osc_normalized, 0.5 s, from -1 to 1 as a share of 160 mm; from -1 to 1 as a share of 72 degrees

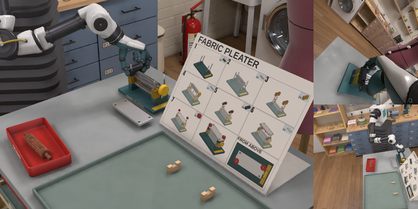R 444 -328 85, 11 -15 -98, 91 41 4, 45, tips 15 17 124, 24 82 125, 6 72 124, -10 43 56, -22 42 51. Base. Camera 434 -1702 786, 5 85 -52, 100 -6 0

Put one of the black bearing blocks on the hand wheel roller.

[0.000, 0.001, 0.002, 0.000, 0.000, 0.000, -0.10, -0.012, -0.096, 0.009, 0.008, 0.098, 0.005, 0.000, 0.028, 0.000, 0.000, 0.000, 0.000, 0.000, 0.000, 0.000, 0.000, 0.000, 0.000]
